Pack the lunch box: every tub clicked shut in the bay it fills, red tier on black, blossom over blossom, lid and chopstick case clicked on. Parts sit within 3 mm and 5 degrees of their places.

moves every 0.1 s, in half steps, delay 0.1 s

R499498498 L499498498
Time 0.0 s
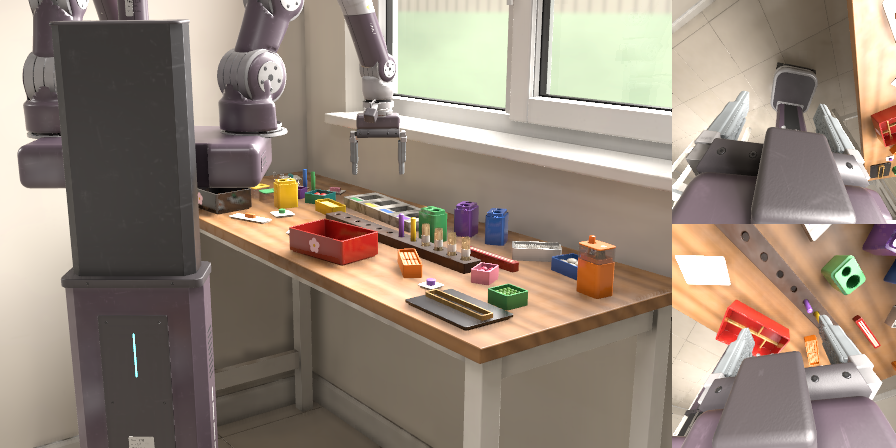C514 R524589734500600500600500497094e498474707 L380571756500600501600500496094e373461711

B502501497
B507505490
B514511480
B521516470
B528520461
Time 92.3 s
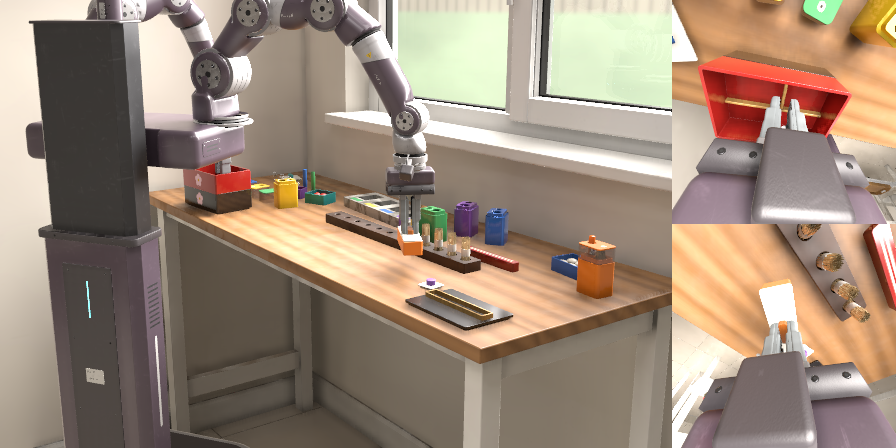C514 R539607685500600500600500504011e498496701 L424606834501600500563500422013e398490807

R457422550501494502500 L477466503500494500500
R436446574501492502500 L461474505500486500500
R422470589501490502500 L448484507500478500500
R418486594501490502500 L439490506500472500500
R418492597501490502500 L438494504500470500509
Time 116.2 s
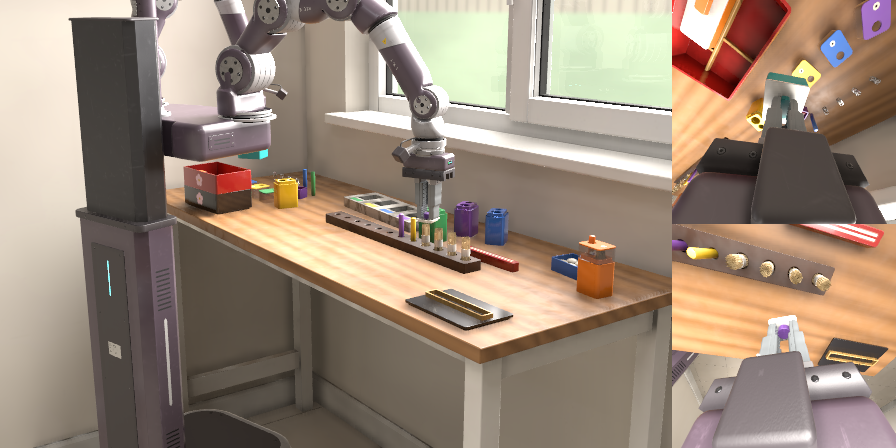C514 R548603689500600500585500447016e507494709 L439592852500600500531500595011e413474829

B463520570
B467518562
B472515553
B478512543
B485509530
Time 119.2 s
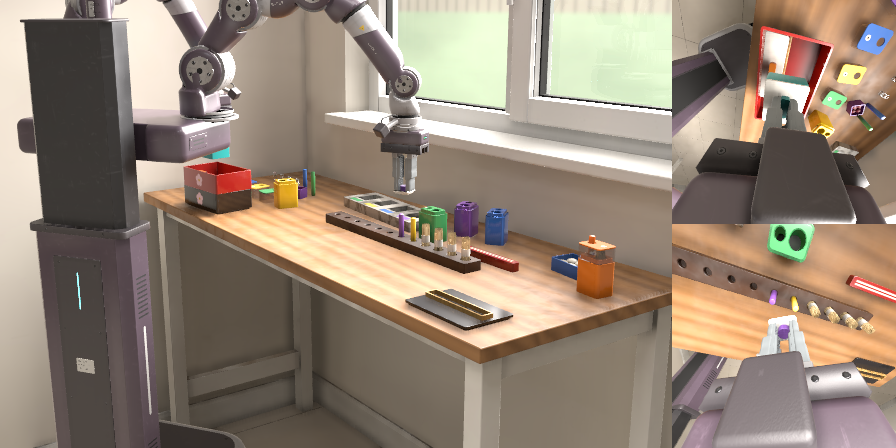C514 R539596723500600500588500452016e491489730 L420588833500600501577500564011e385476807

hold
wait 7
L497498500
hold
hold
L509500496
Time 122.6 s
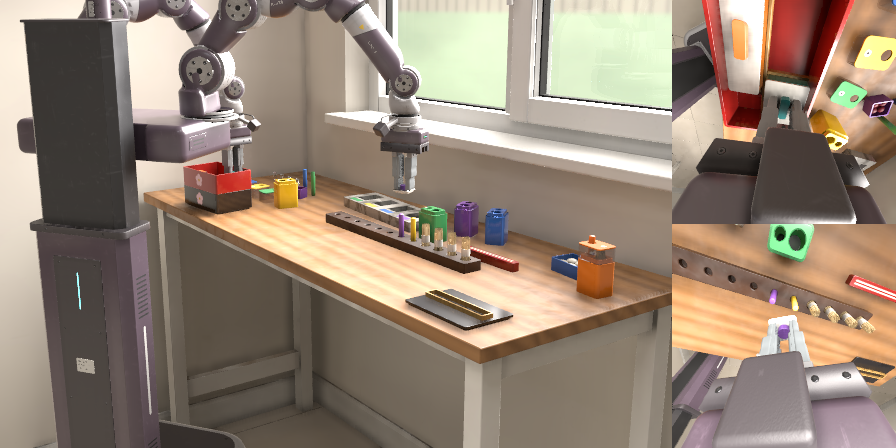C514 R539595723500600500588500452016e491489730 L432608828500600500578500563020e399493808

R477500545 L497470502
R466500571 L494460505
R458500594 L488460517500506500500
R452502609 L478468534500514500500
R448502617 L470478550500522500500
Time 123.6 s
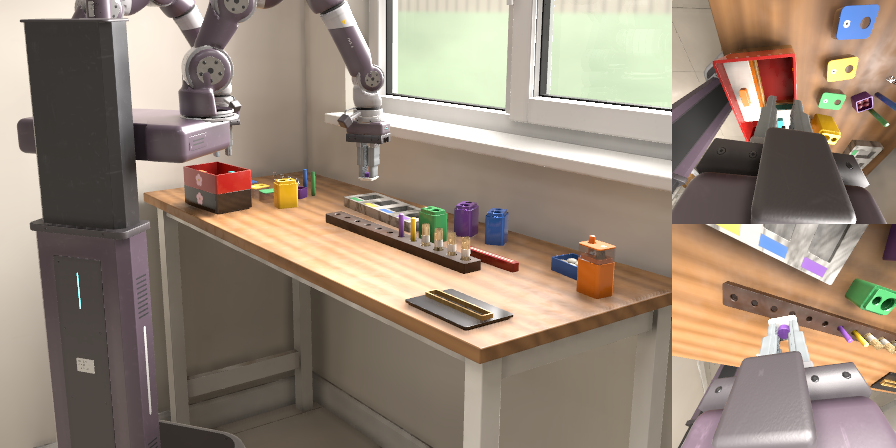C514 R519597769500600499588499452016e482483757 L423597845501600500593499537023e389486816

R445502619 L465498557503544500500
R446504621 L465498557502544499500
R446504621 L464498555500544500500
R446502621 L465500557501544502500
R446502621 L465506557501544502500
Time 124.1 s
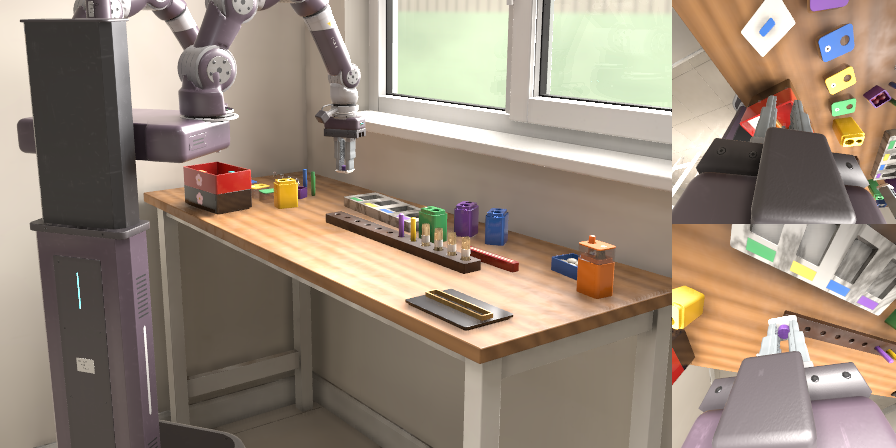C514 R505599801500600499588499452016e474485776 L413597861501600500600499497023e383488825

R446504621 L467510555502542499500
R446504621 L468518554502542499500
R446504621 L469532549501542502500
R446504621 L475548539501540502500
R448506617 L484560525502536499500
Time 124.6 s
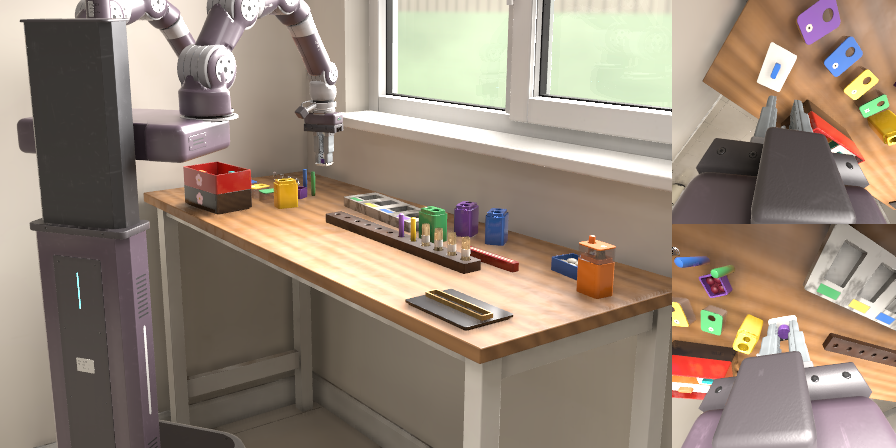C514 R491600833500600499588499452016e465492794 L405602876500600500591500458023e379496834

R451510607 L491564512502528499500
R459518591 L497560502502518499500
R471520565 L499546498502510499500
R484518535 L500528497
R492512513 L500512497
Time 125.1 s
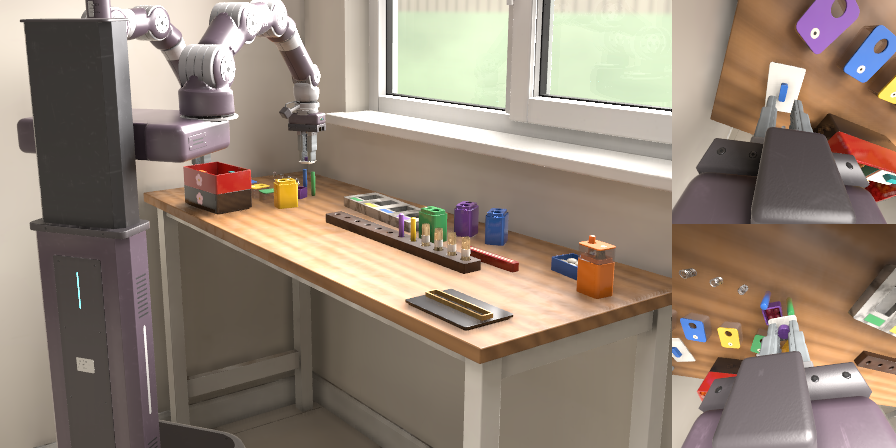C514 R480604859500600499588499452016e459506807 L403618880500600500579500439023e379508839

hold
hold
R500498500
hold
hold
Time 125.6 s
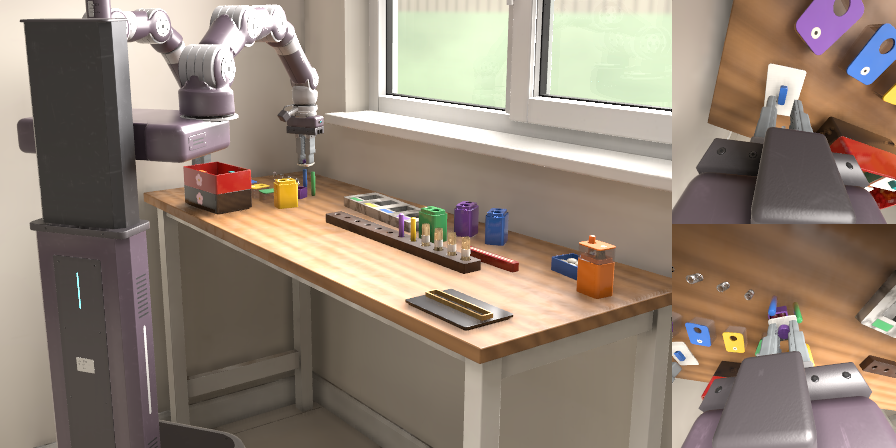C514 R479605861500600500588500452016e458508809 L403619880501600500579500439023e379510839

hold
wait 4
L500498497
hold
hold
hold
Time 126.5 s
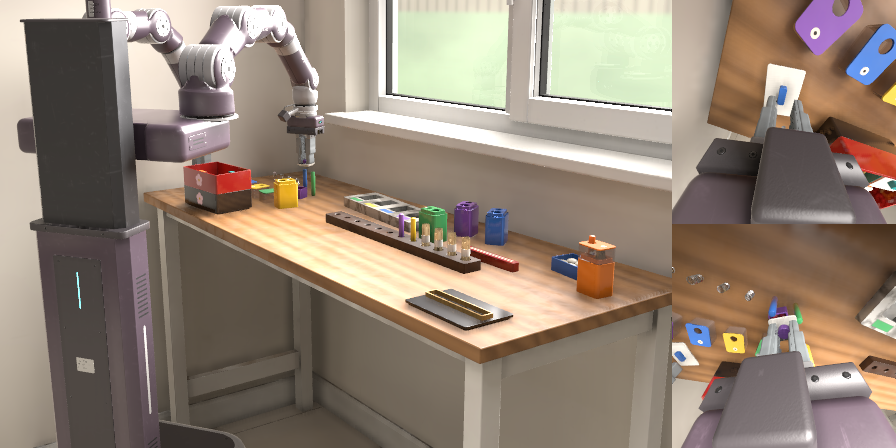C514 R479606861500600500588500452016e458509809 L403619880501600500579500439023e380510839

R488502491 L497512500501502502500
R479510486 L494526499
R474526485 L496536498
R474540485500498500500 L497536500
R480550487 L499526498
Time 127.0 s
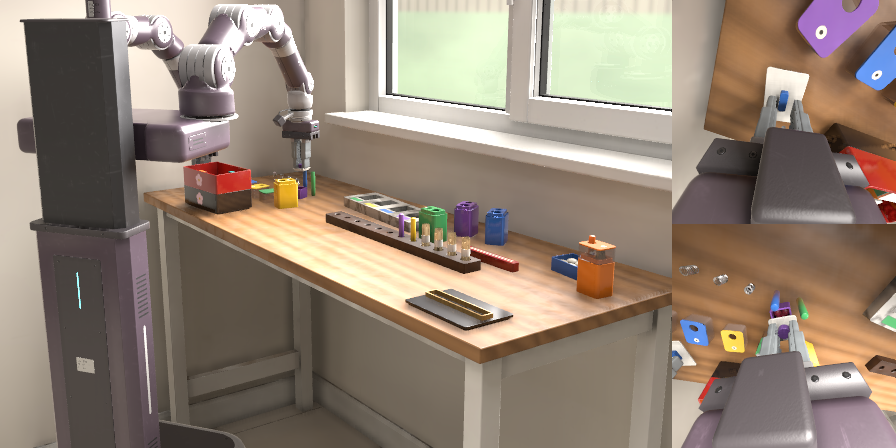C514 R475610859500600500588500452016e457508809 L403625880500600501578501438023e380514840

R492548493500498500500 L500514500
R498538497
R499526498
R498520497502500499500
R498518497 L498498497
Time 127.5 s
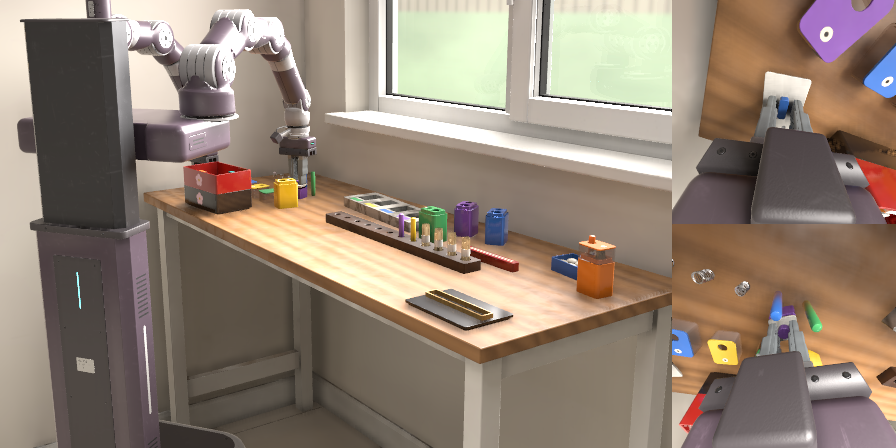C514 R474621858500600500589500454016e456516811 L403629880500600501578501438023e380517841

R499516498
R500520497
hold
hold
hold
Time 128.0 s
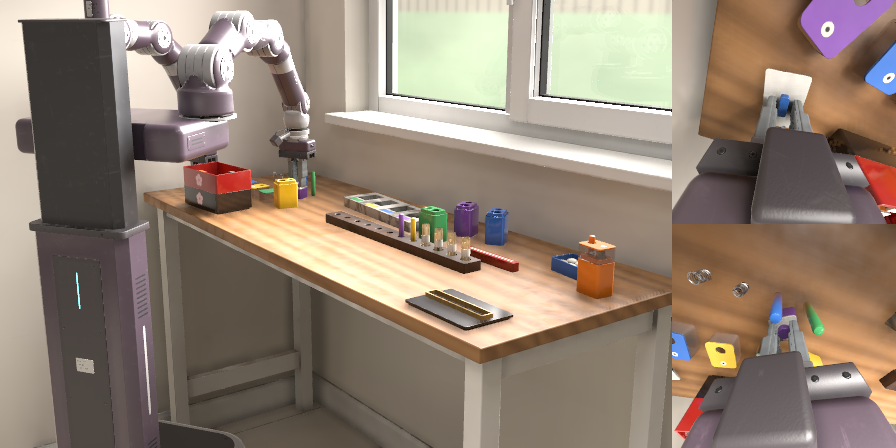C514 R473622858501600500588500453016e457518811 L402628879500600501578501438023e380518841

hold
hold
hold
L501500502
L502500503
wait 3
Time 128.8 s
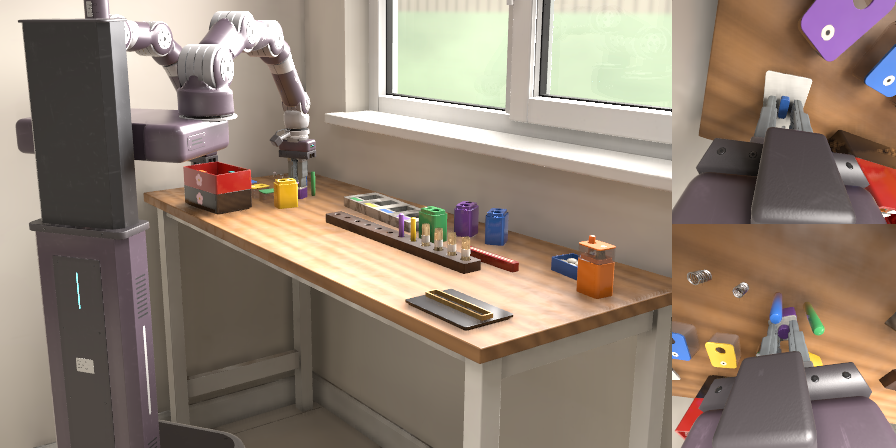C514 R473622858500600500588500453016e457518811 L402629880500600501578501438023e381518841

R499524496
R499528496
hold
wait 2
L501500502500500500477
hold
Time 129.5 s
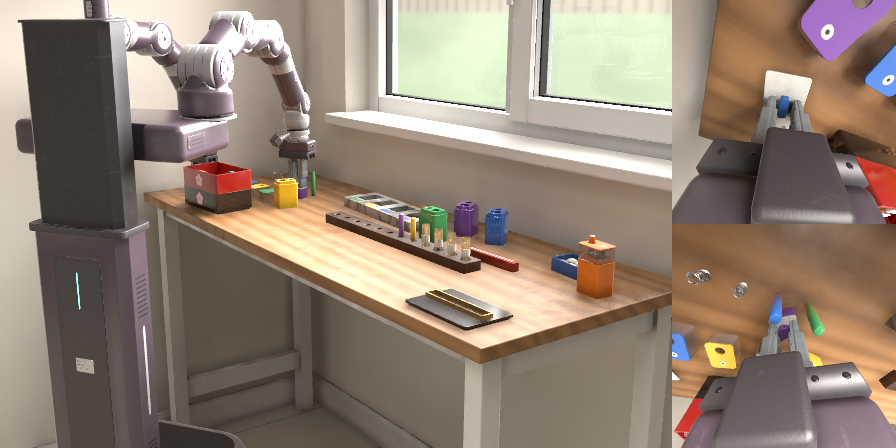C514 R474622858501600500589500453016e457518811 L402628880500600501578501438023e381518841

hold
hold
R499518498 L503494500
R499504498 L503482500
R499478498 L501462502
R499446498 L500440500
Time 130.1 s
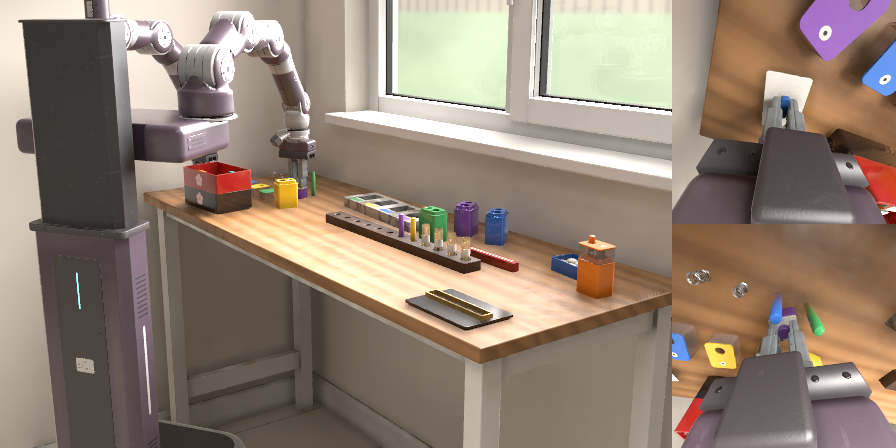C514 R474622858500600500589500454016e456518811 L403627880500600501578501438011e380517841

R498414497 L496424495
R495396494500498500500 L494414492
R488396491500492500500 L485418486498504501500
R476410485498480501500 L469434476498512501500
R459428476498470501500 L451452465498520501500
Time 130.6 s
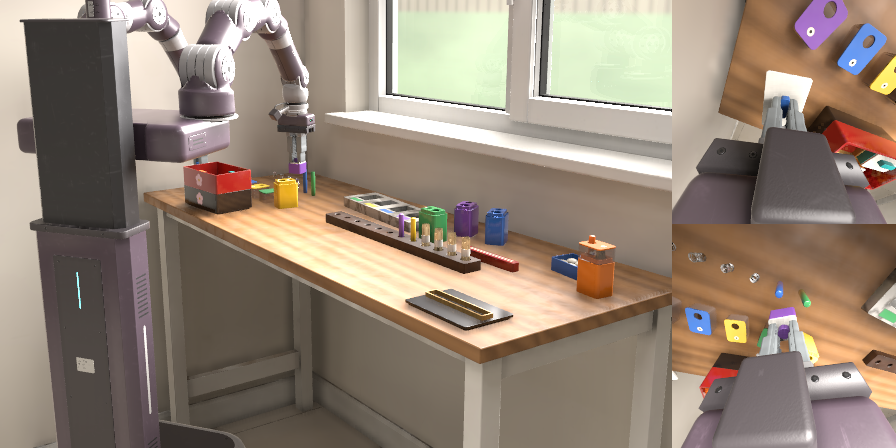C514 R473601857501600501590500456016e454501806 L402608879500600501578501437011e378500836

R441446462500460500500 L435466454498528501500
R429464453499452498500 L425476447498534501500
R424480450497450500500 L423484445500536500500
R425488451498448501500 L426490446498538501500
R427492453498446501500 L427492447498540501500
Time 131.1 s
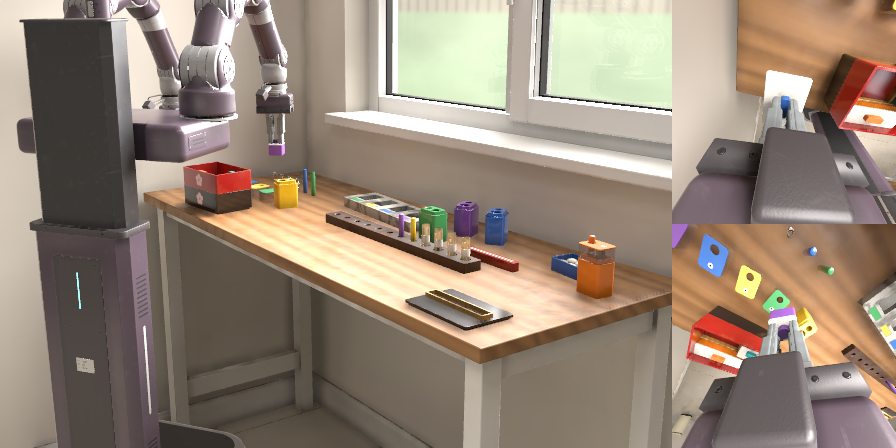C514 R457589847501600501600499491016e445485798 L385599867501600501559501419011e368485830

R427496453498446501500 L427492447498540501500
R425496451498448501500 L426492446498538501500
R424494450498448501500 L425492444500538503500
R421494449498450501500 L425492444501536502500
R424496450500456500500 L430492448500530500500
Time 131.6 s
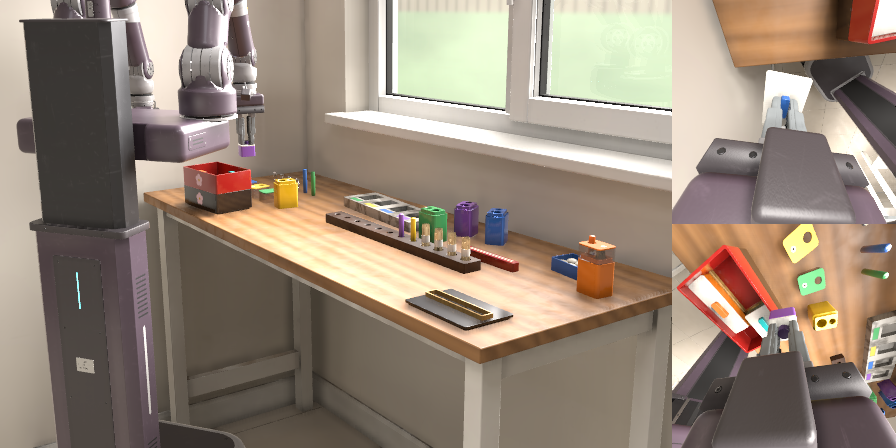C514 R438588835501600500592499539016e434477791 L366597853500600501527501404011e357477824

R432496454500464500500 L439492456498522501500
R447496463498474501500 L456494468500516503500
R465496477500486503500 L472498479500510503500
R483498488500494503500 L487498490
L496498495
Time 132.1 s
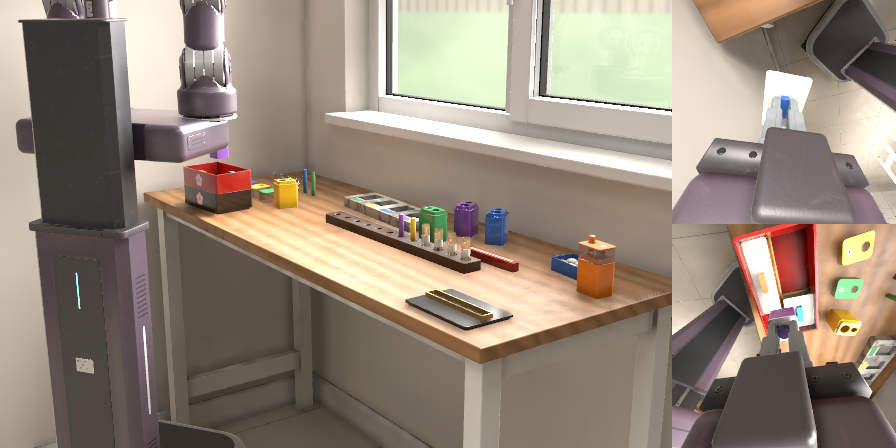C514 R422587825501600500578499563016e426473785 L352596843500600501508501400011e349473819

L500500497500500500500
L500500497
hold
R499498496
hold
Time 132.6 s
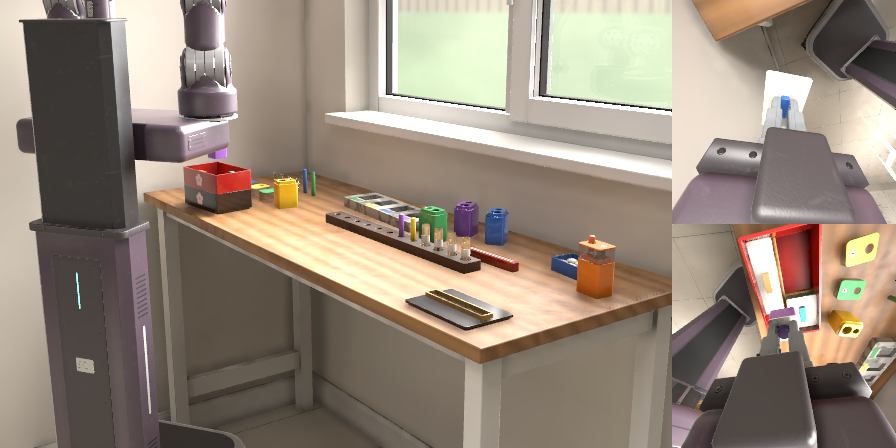C514 R422587824500600500577500564016e426473785 L351596843500600500508501400011e348473819

hold
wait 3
R500500497 L499498496
R503500498 L498498494
L499498496
R500498497
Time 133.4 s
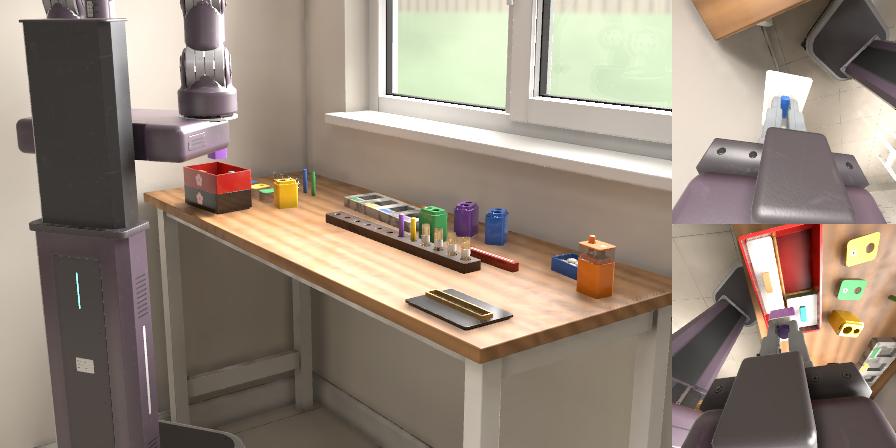C514 R422587824500600500577500564016e426473785 L351596843500600501508501400011e348473819

hold
hold
R502502486
R505506474
R507514460
R509522453
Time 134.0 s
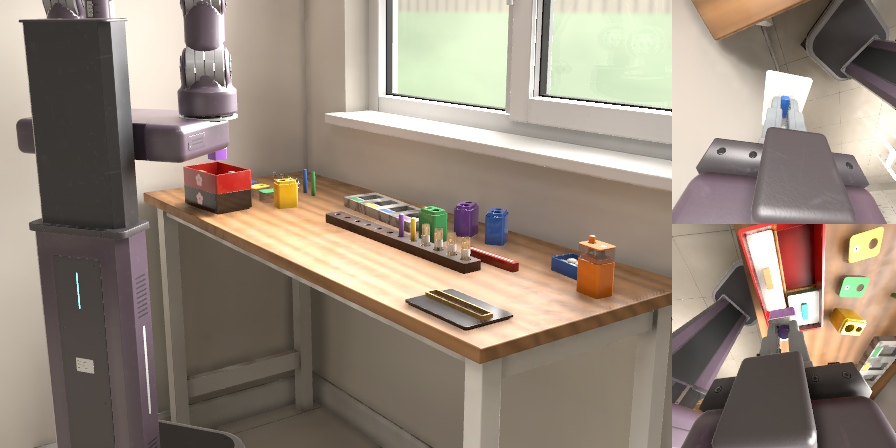C514 R422588822500600500577500564016e426473784 L351596843500600500508500400011e348473819

R507530467
R504536485
R502538493
R500536497
R500536497
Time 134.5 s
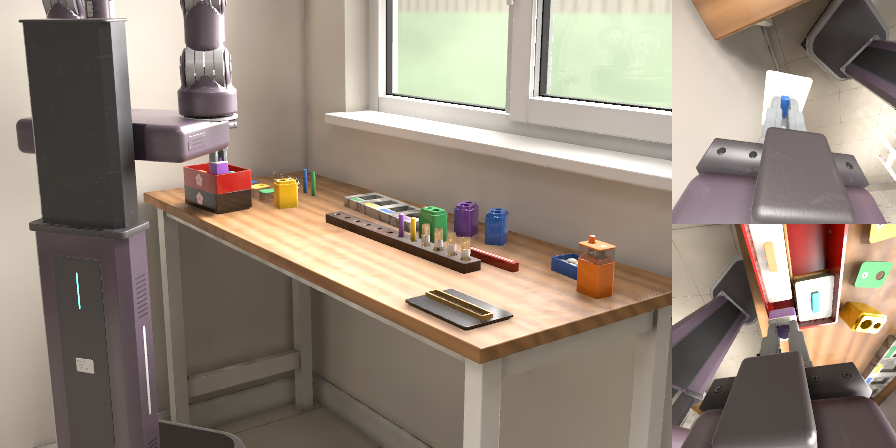C514 R424596815500600500577500564016e426477786 L351596843500600501508501400011e348473819

R499534496
R501530494
R500526497
R500522497
R500518497
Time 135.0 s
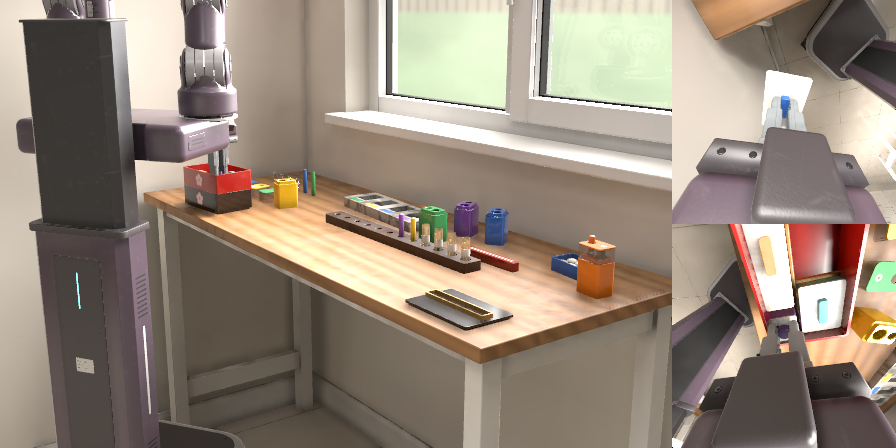C514 R424605815500600500577500564016e426483792 L351596843500600501508501400011e348473819

R500508497
hold
hold
R500498497
hold
hold
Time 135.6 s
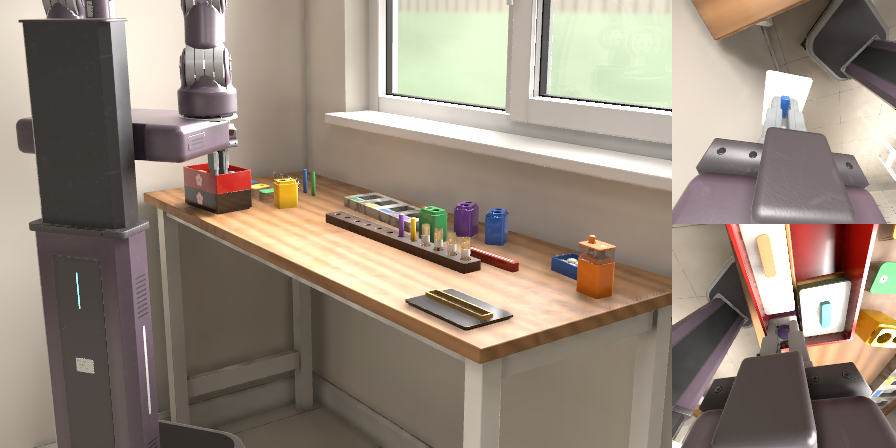C514 R424607815500600500577500564016e426485793 L351596843500600500508500400011e348473819

hold
R502500499500500500510
R502500499500500500503
R500498497
R499488496
R499476498
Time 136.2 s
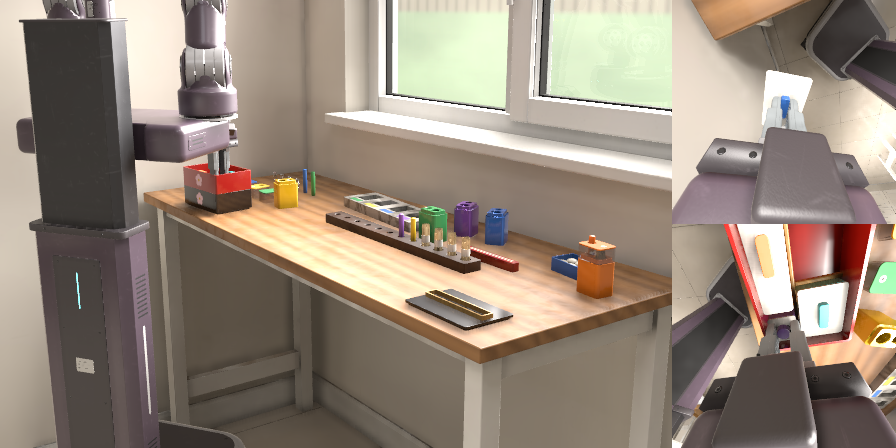C514 R424607815500600500577500564019e426485793 L351596843500600500508500400011e348473819

R499464498
R500460497
R502470499
R502486499499500498515
hold
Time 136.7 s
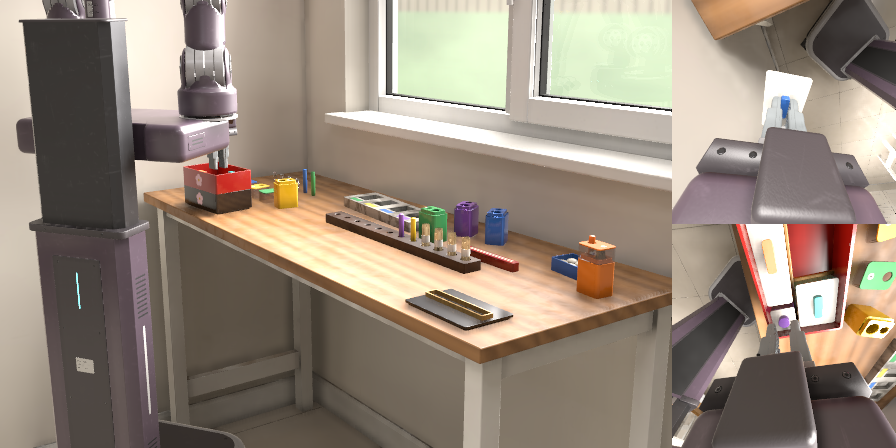C514 R424600815500600500577500564019e426479788 L351596843500600500508500400011e348473819

hold
hold
hold
hold
B500499499
B501495494
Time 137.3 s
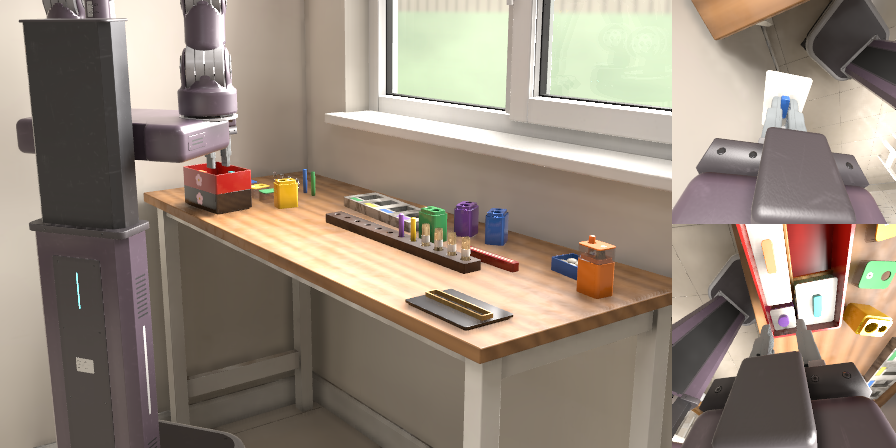C514 R424599815501600500577500564034e426479788 L351596843500600500508501400011e348473819

B502488487
B503481479
B504474472
B505467464
B506461457
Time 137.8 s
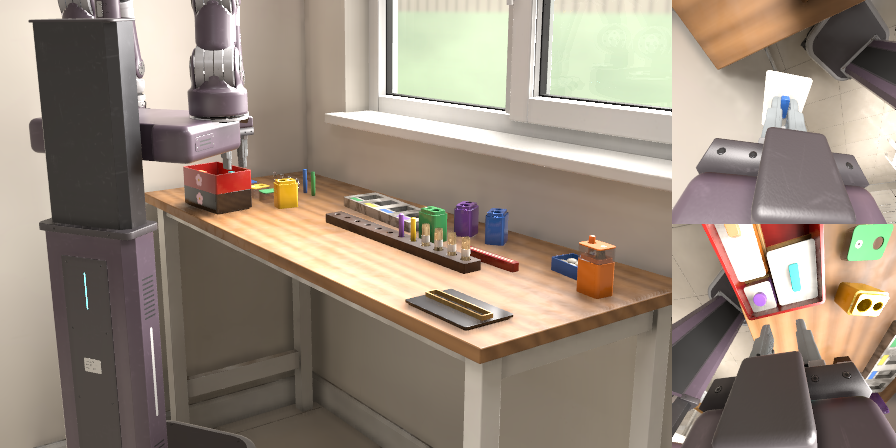C514 R438599810501600500581500558034e436479784 L367596842500600500501500400011e360473819

B506455451
B506449445
B507445440
B507440434
B507436430
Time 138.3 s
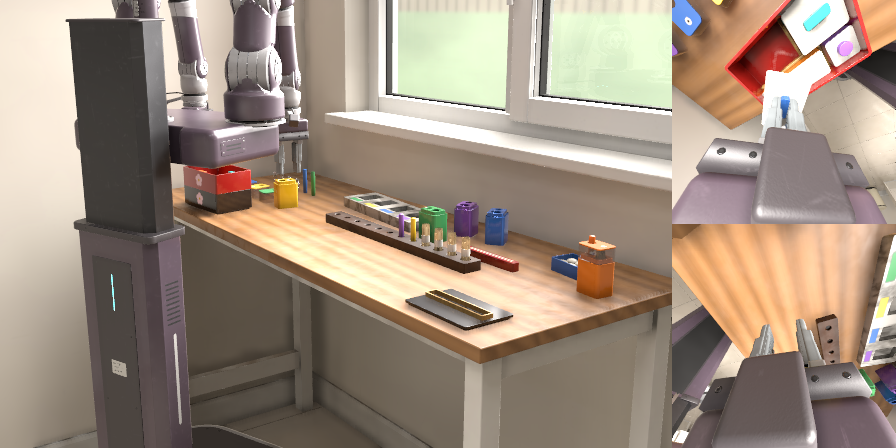C514 R475599789501600500591500541034e467479765 L413596835500600500481500402011e399473814

B507433426
B508430424
B508428422
B508428421
R498498497 B507427419
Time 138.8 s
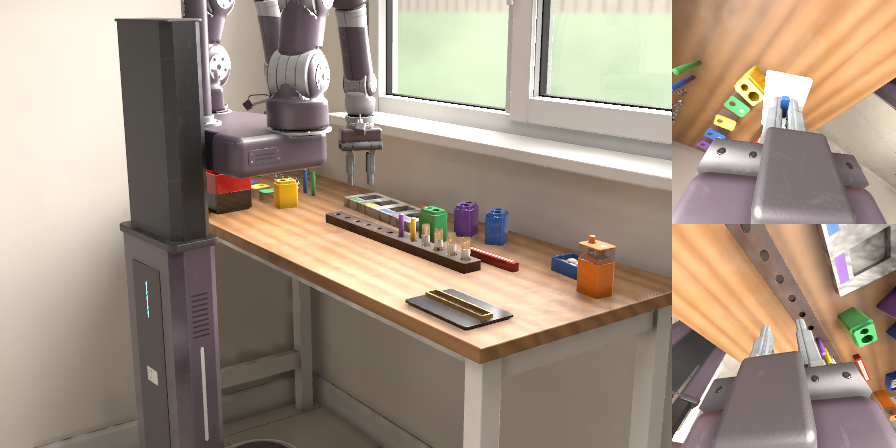C514 R519599749500600499599500514034e503479729 L472596811500600501454500411011e451473794

B507426420
B507428422
B508430423
B508432425
B507436430
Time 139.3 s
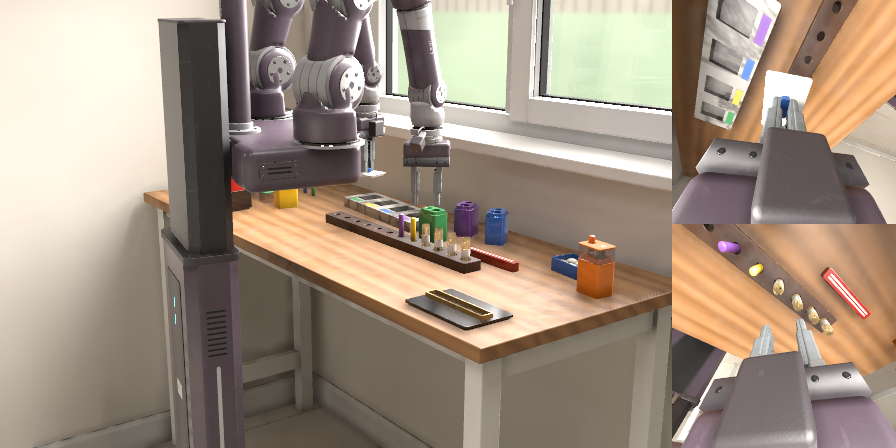C514 R551599695500600500599500484034e530479681 L524596768500600501430500428011e500473758

B507439434
B507443438
B506449444
B505454449
B505460456
